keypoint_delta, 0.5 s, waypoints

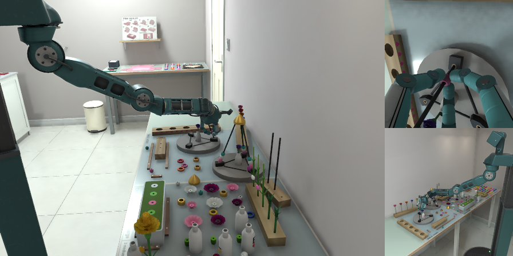R 81 547 1339, 10 90 42, -47 41 -78, 11, tips 0 -15 152, 9 5 152, -14 8 153. Base. Camera 620, -1 36 93, 100 3 0

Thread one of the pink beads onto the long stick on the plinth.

R500500500502498505496503495t500497500i503502500m497502500 B500500500
